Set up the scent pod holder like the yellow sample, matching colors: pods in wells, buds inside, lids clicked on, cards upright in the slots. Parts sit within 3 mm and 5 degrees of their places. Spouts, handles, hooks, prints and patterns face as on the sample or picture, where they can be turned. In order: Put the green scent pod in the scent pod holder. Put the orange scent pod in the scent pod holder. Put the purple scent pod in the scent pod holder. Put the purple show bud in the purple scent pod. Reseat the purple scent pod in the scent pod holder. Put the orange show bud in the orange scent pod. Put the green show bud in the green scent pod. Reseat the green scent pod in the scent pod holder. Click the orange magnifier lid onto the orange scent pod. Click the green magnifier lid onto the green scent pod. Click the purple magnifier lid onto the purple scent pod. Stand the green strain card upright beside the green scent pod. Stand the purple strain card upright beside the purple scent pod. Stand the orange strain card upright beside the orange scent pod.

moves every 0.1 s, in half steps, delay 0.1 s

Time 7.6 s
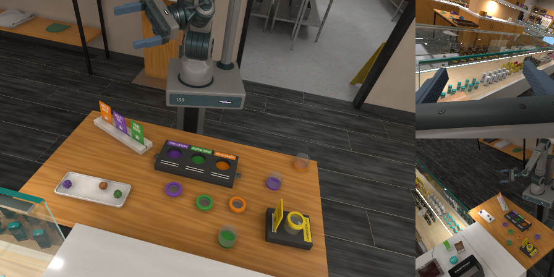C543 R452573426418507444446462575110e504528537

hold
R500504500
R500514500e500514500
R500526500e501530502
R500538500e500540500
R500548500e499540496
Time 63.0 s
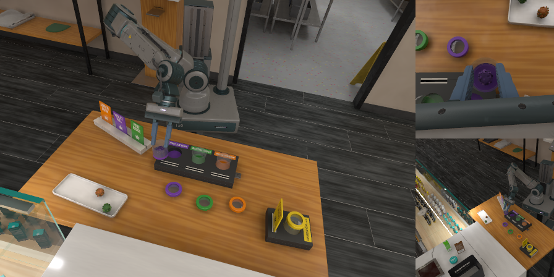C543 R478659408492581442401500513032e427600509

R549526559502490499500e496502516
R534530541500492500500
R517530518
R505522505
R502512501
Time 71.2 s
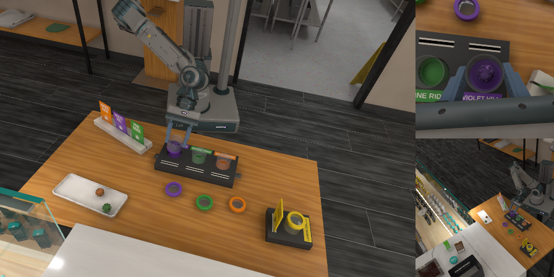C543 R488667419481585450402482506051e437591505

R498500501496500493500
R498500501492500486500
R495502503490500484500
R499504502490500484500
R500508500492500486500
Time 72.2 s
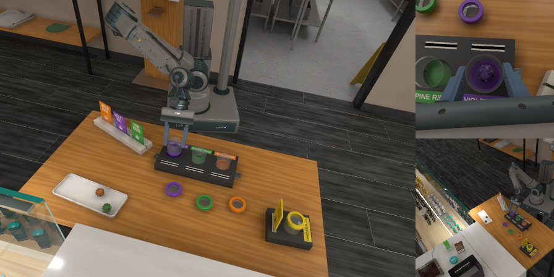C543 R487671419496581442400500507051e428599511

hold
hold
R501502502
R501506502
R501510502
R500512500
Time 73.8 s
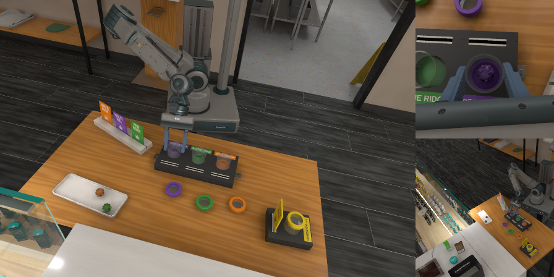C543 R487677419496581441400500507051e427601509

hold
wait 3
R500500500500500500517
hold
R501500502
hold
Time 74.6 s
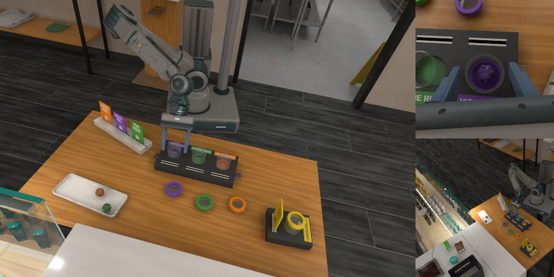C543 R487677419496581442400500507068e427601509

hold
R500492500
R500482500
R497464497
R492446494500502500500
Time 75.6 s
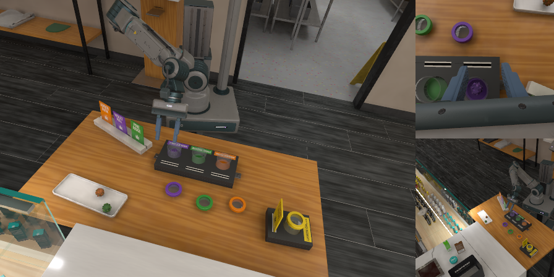C543 R479659413492581442401500513043e428598514

R415496432500516500500
R415508432500516500500
R415518432498518501500e491522459
R418526433498518501500e490528455
R418532435498516501500e491532453
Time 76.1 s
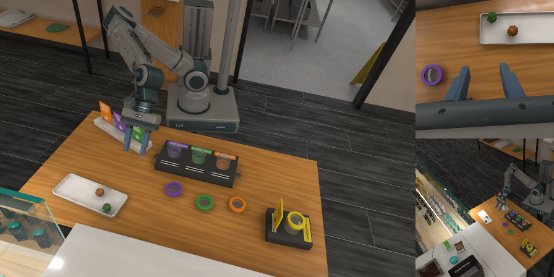C543 R456658394484582444404500528043e427602506

R423540438500514500500e491534453
R429546444501514502500e491536453
R447546456499512502500
R465540470498508501500
R481528484
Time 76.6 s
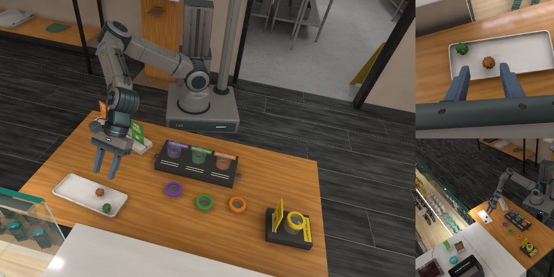C543 R437669379477582447408500540043e424611493

R492520494
R499512498
hold
hold
hold
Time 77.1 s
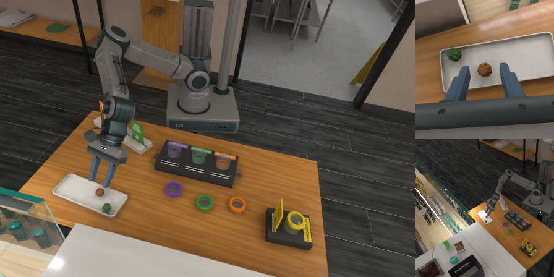C543 R434674377476581447409500541043e424614491

R499506496
R497516490500500500497
R496526486
R495532489500500500497e494522487
R497528495e494520491
R499520498500500500497
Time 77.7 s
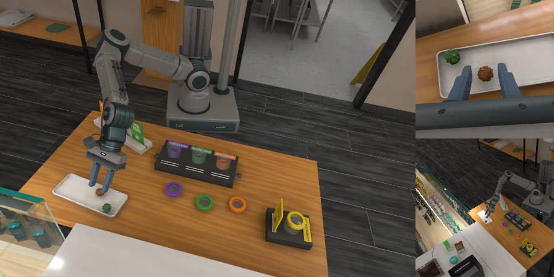C543 R434679374476581447409500541037e423617489

R502510499
hold
hold
R500500500500500500497
hold
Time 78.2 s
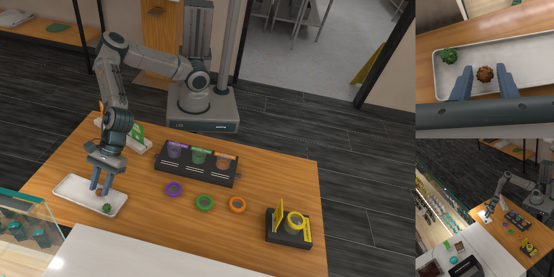C543 R434682374476581447409500541034e423618488

R500500500500500500497
hold
R500500500500500500497
hold
hold
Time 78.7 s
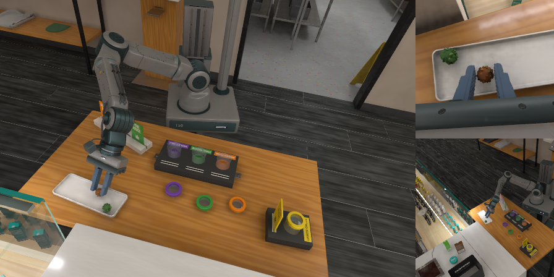C543 R434682374476581447409500541026e423618488

hold
R500496500
R502488501
R509474504
R521462509500496500500
R548456516500490500500e508476514
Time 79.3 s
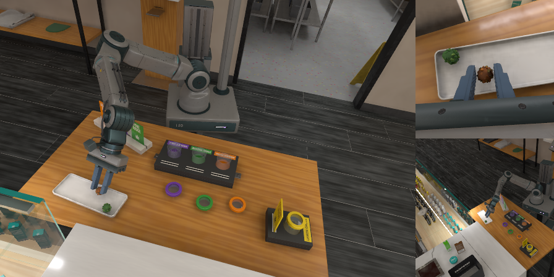C543 R434679374476581447409500541025e423617489

R573460526500486500500e509474516
R591464531500482500500e511470518
R599470536500480500500e512470515
R603474537500478500500e513474511
R603478537500478500500e512476507
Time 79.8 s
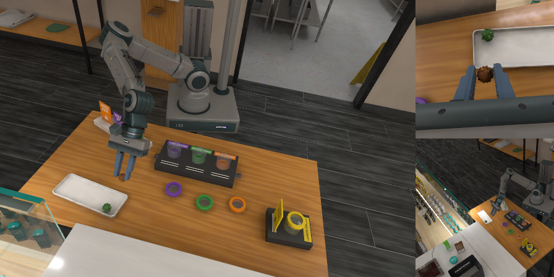C543 R454669381483581444404500528025e426609493

R603480537500480500500e515478502
R603482539502480499500e516480498
R605484538502478499500e517482493
R605486538499478498500e518482491
R605488538499478498500e521482486
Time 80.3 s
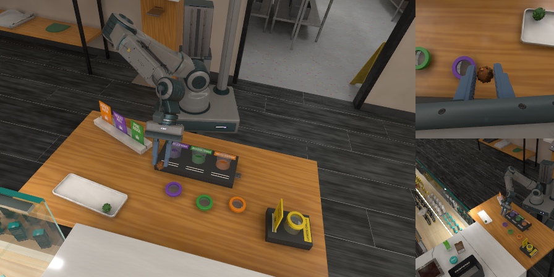C543 R482663392494581442400500509025e430603493

R605490538502478499500e523484479
R605494538502478499500e526484474
R605496538500478500500e528484472
R606498540500478500500e533486468
R603504539500480500500e534488466
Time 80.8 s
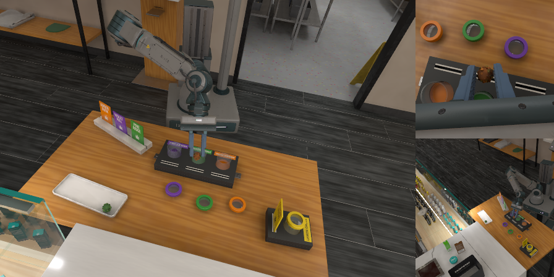C543 R510661402506581442401500489025e437598488

R592518533499482498500
R576530527501484498500
R543536515
R514536507500496500500
R500524500
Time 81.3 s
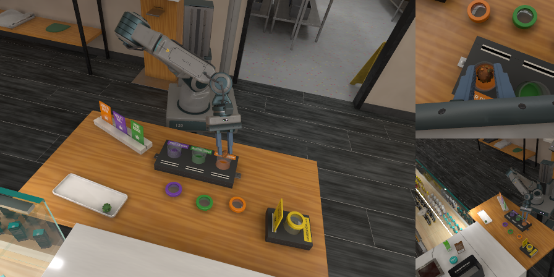C543 R532667410515582444403500475025e446596479

R498512501
R500504500
hold
hold
R500502500
R500504500
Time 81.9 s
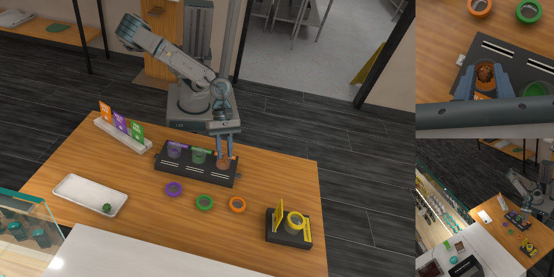C543 R532670410515581444403500474025e446596478

hold
hold
hold
R500500500500500500512
hold
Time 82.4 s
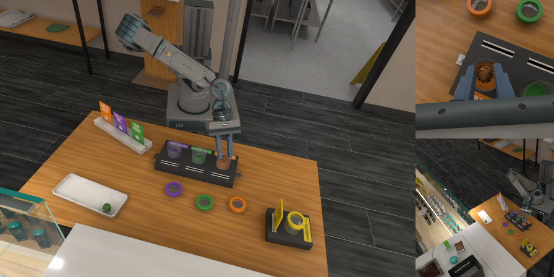C543 R532671410515581444403500474028e446596477

hold
hold
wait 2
R500490500
R495480497
R478472489500504500500
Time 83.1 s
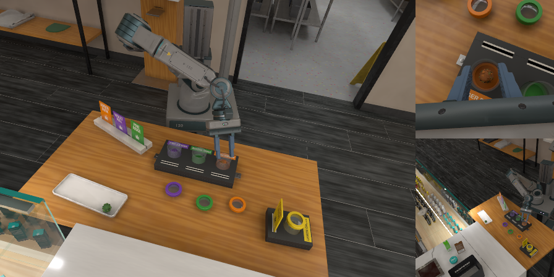C543 R532669410516581444403500474037e446596478

R459470478500510500500e480502520
R435476466500514500500e473510522
R417482454500516500500e469512525
R406488451500518500500e471514524
R406492451500518500506e474514519
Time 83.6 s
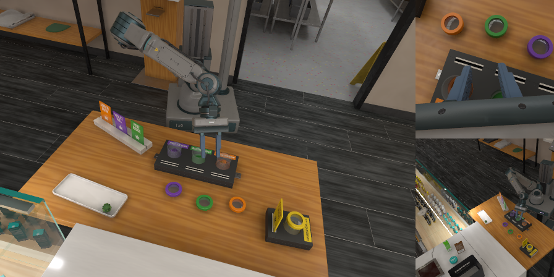C543 R516663401509581443401500484037e440597483

R406498449500518500500e477516514
R406498449500520500500e480516511
R406500451499520502500e483516507
R406502451499518502500
R406506451500518500500
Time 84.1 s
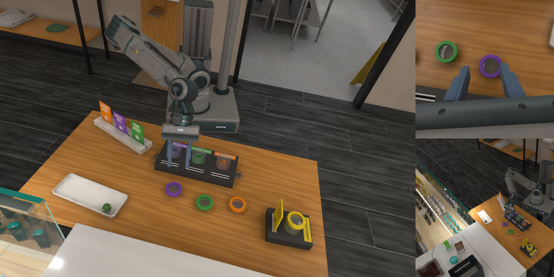C543 R491662388499581442400500502043e434602487

R408508450500518500500e488520495
R408508450498520501500e487522491
R408510452498520501500e491522488
R408512452500518500500e491522484
R408516452500518500500e492526479
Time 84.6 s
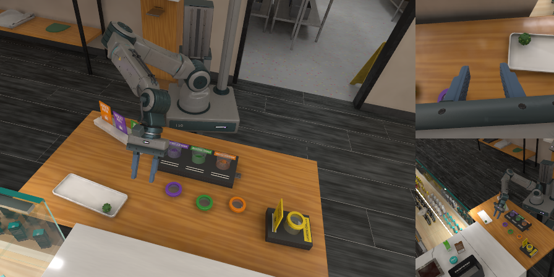C543 R466665374489581443402500519043e431607485

R411520453498518501500e494528477
R419526460499516502500e496530476
R440526468500512500500
R461524479500508500500
R480516489
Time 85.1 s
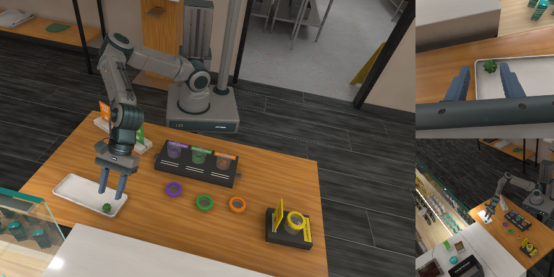C543 R445671364482582445405501532043e429615480

R493514496498502501500
hold
R500502500
hold
hold
R499508496
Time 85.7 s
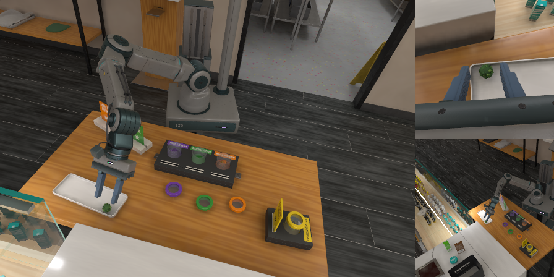C543 R443674363481581445406500534043e429617479

R498516492501500502497
R495528491
R495532491500500500497
R497528495e494520491
R499518496500500500497
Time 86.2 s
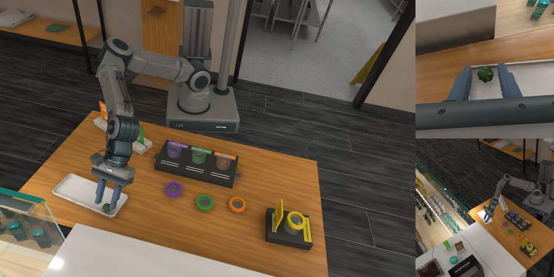C543 R443680361480581445406500534037e429619477

R500510500
hold
hold
R500500500500500500497
R500500500500500500496
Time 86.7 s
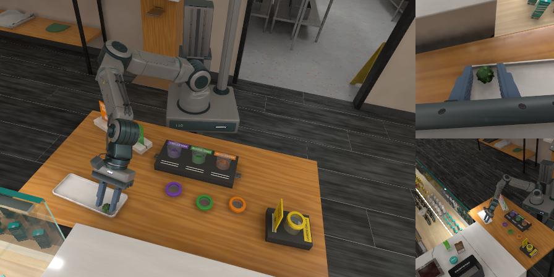C543 R443682361480581445406500534031e428621476

hold
R500500500500500500497
hold
R500500500500500500497
hold
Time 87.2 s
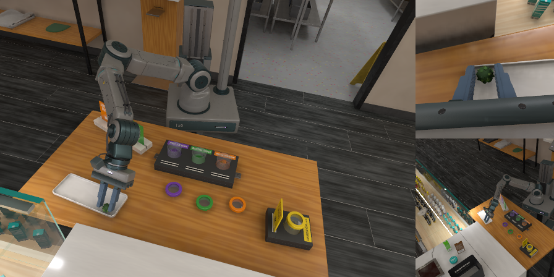C543 R443682361480581445406500534026e428621476

hold
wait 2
R500494500
R502488499
R505474505
R516462512500498500500
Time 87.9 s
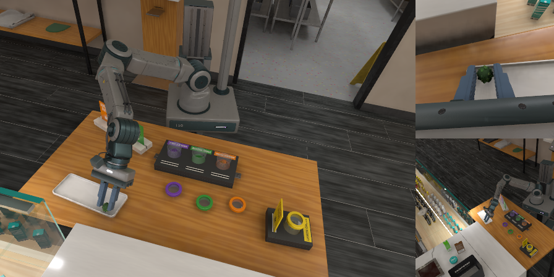C543 R443680361480581445406500534025e428620476

R535456530500492500500e500472525
R556458545500488500500e499468533
R569462556500486500500e500464539
R576466560500486500500e502462539
R579472564502484499500e504466538
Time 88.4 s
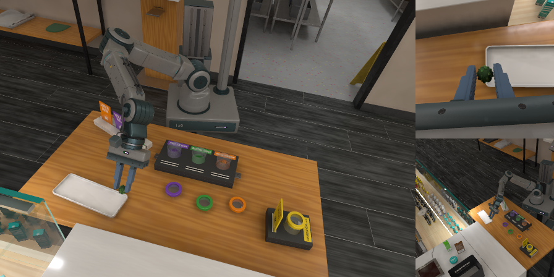C543 R456669371485581443403500525025e429612483

R582476565502484499500e505468536
R582480565500484500500e505470534
R582482565499484498500e506472531
R582484567501484498500e508476529
R582486567502484499500e509478525
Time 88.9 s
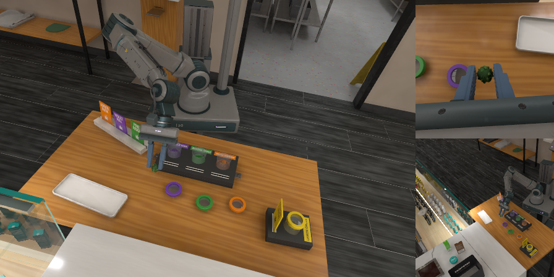C543 R477663389494581441401500511025e430603493

R584490565500484500500e510478520
R584492565500482500500e510480516
R584496567502482499500e509484512
R580504566502484499500e510486506
R569520558499486498500
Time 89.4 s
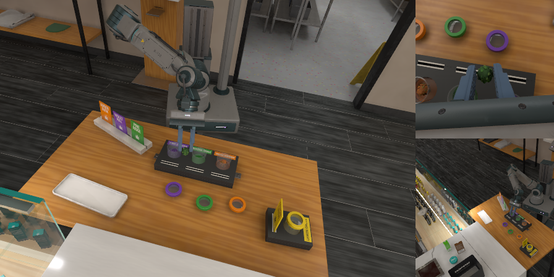C543 R500661407503581442400500495025e433597498

R556532545499488498500
R533538524
R512536507
R500524500
R498510501
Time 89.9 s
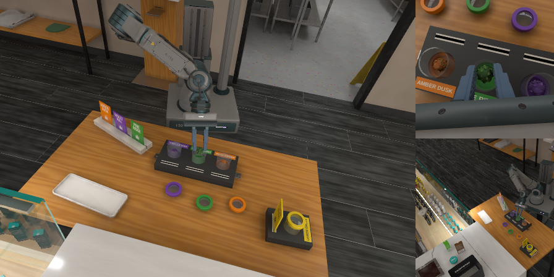C543 R510669415507581442401500489025e436595496

R500504500
hold
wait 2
R500502500
R501504502501500502500
hold
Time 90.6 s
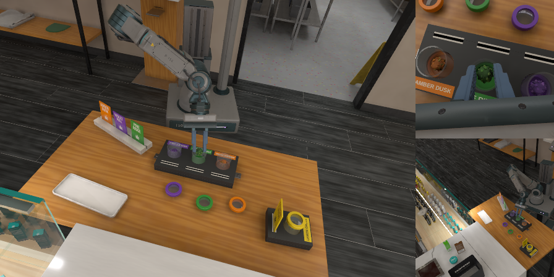C543 R509670415507581442401501489025e435596495

hold
hold
R500500500500500500512
hold
hold
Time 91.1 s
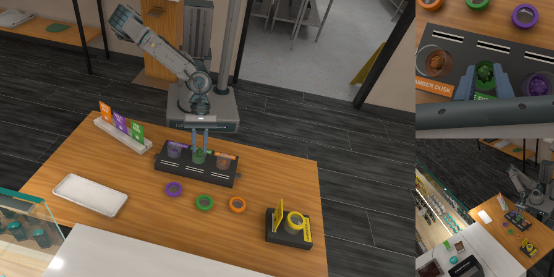C543 R510671415506581442401500489037e436596495

hold
hold
hold
R500500500500500500531
hold
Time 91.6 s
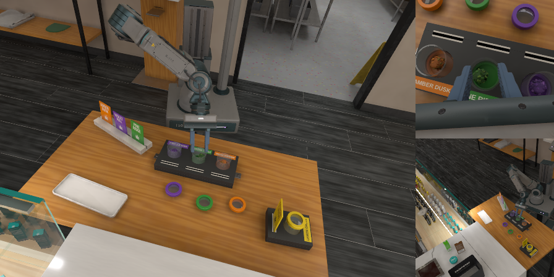C543 R510671415506581442401500489051e436596495

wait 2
R499500498
R499504498
R501512498
R501522498
R499524498
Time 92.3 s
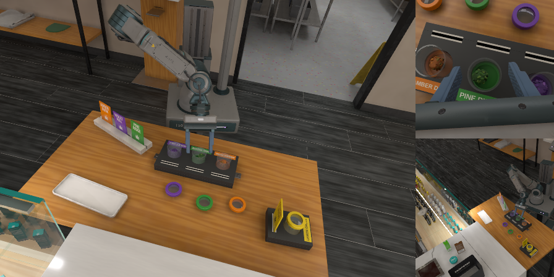C543 R510672415506581442401500489068e436596494

R498520501
R501514502
R500508500
hold
hold
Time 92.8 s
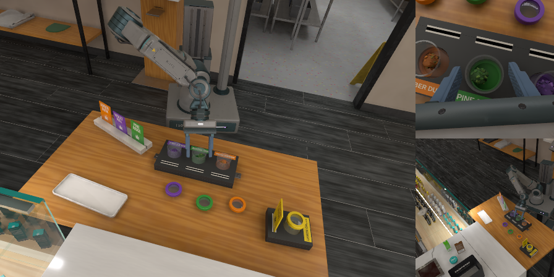C543 R510676414506581442401500489068e436597492

R500500500500500500480
hold
hold
hold
hold
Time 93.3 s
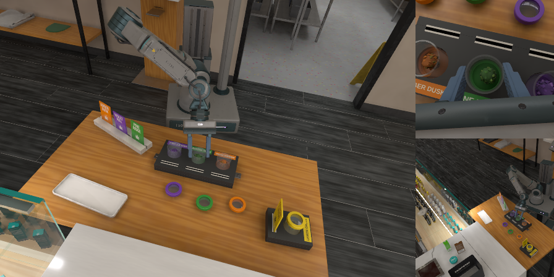C543 R510677414506581442401500489051e436597492

hold
R500492500
R500484500
R500474500e497498511
R500466500501500502500
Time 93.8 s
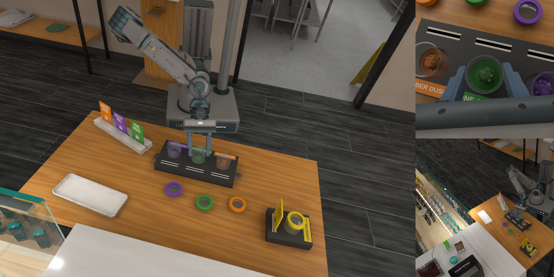C543 R509674414506581442401500489051e436596493

R500466500506500509500
R504468499513500517500
R506482498516500521500
R506494498514500523500
R503500497514500523500
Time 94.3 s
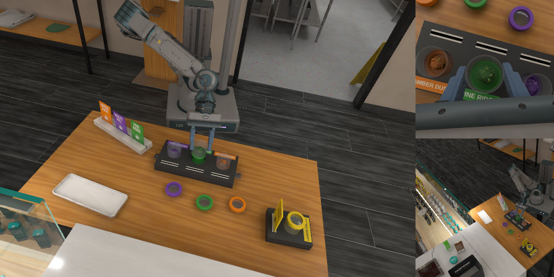C543 R510667414496586450401489488051e442591492

R503500497514500521500
R502500499509500512500
R500500500501500502500
R496500501493500489500
R496500501487500481500
